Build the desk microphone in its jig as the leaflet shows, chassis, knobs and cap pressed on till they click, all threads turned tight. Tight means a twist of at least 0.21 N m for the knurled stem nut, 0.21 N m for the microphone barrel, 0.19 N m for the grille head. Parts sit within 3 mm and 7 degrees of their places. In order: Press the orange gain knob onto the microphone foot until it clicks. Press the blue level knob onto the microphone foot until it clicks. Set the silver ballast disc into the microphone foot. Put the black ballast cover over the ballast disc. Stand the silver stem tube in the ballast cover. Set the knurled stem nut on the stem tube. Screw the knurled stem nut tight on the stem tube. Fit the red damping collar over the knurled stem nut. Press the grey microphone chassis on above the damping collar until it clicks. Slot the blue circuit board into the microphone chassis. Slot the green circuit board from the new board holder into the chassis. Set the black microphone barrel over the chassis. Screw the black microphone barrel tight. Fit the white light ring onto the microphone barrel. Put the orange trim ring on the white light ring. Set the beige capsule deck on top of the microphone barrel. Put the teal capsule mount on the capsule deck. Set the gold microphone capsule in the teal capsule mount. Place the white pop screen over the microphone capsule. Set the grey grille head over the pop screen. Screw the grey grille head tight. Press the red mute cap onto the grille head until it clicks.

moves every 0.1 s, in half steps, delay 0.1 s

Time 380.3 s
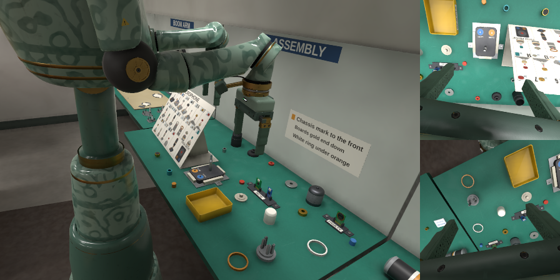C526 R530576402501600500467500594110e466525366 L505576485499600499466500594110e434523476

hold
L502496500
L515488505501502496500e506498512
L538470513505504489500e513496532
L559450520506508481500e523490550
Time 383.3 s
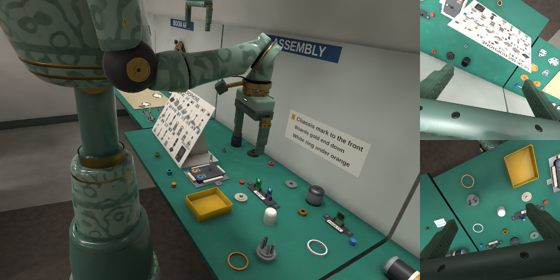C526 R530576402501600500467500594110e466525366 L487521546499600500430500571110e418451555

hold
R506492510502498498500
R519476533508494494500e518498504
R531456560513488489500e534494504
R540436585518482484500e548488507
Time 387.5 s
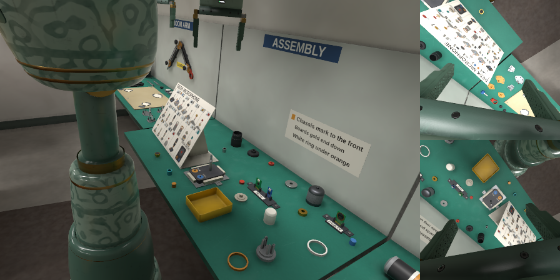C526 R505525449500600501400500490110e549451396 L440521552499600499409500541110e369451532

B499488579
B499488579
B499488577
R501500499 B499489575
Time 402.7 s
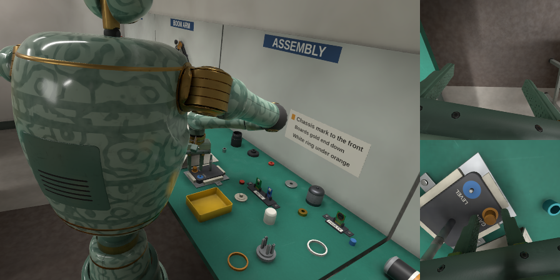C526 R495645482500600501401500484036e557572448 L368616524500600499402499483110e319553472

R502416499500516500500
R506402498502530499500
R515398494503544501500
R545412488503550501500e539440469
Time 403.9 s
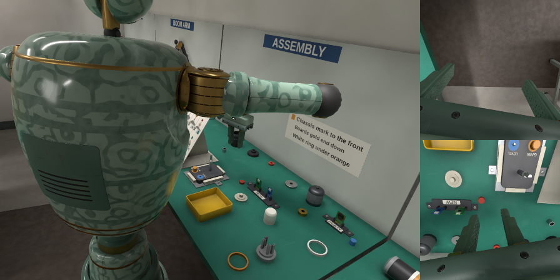C526 R542614471506600505441500581036e579548409 L368616524500600499402499483110e319553472

R613500464501552497500
R610500456501554497500
R605500451503554497500
R602500444500554496500
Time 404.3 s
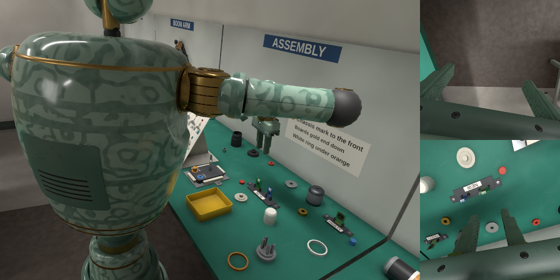C526 R566614461508600503478499598036e579546390 L368616524500600499402499483110e319553472

R600500436499552496500
R595500430499552496500
R589500426498554494500
R585500421498554494500e485498441
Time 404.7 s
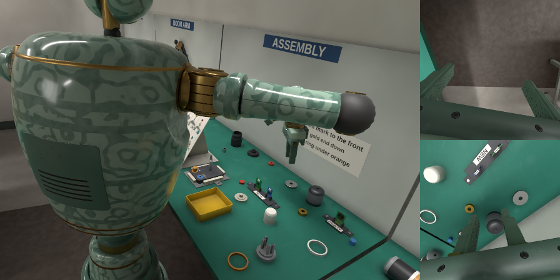C526 R584614448511599499513499599036e576544376 L368616524500600499402499483110e319553472

R582500415499552496500
R579500412499552496500
R575502412499552496500
R573510413496558495500
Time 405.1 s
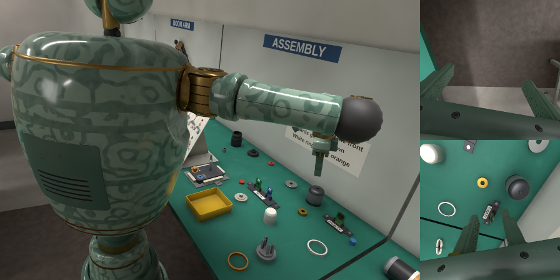C526 R602615429511599493552500586036e572543365 L368616524500600499402499483110e319552472

R569518414496566495500
R564530423498568494500e498504494
R555544433499564496500
R546566443497558497500
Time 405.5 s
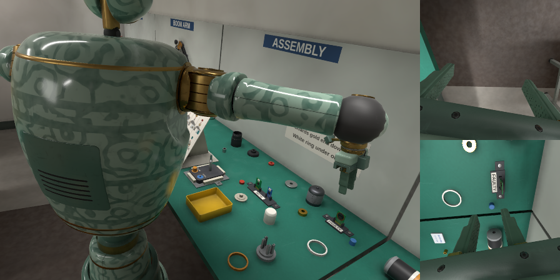C526 R616620411508599486586500551036e571543364 L368616524500600499402499483110e319553472

R539586452495554498500
R526594468495550498500
R513590484497542499500
R504570494499532498500
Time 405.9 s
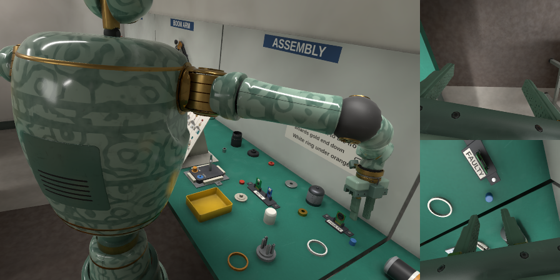C526 R624639401502598481599500513036e576546375 L368616524500600499402499483110e319553472

R499546498499520498500
R497524499499510498500
hold
hold
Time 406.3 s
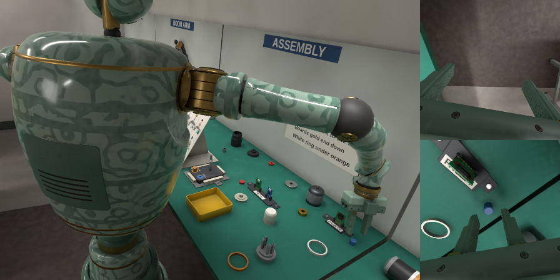C526 R624648401500598480600500499036e577548380 L368616524500600499402499483110e319553472

hold
hold
R497516499
R496534495501498502500
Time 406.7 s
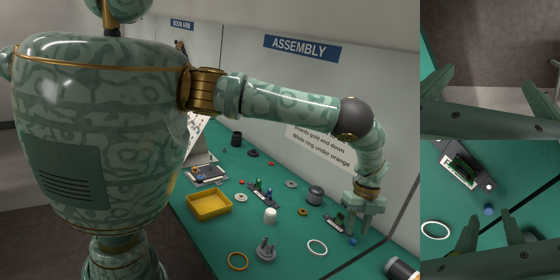C526 R624649401500598480600499499036e577548381 L368616524500600499402499483110e319553472

R497538493
R500532494
R500518494
R499506498500500500472
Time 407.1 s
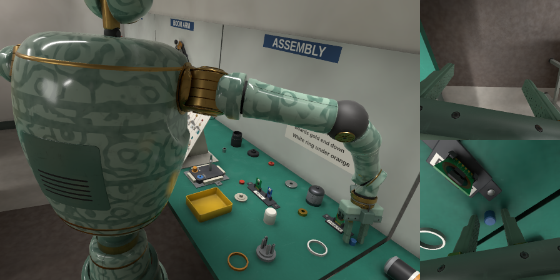C526 R623656399500598480600500500036e578551386 L368616524500600499402499483110e319553472

hold
hold
hold
R499496498
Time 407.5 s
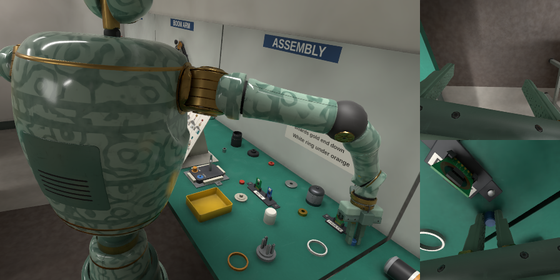C526 R623656400500598480600500500017e578551386 L368616524500600499402499483110e319553472

R499476498
R500452500500498500500
R500434500500488500500
R500424500500476500500
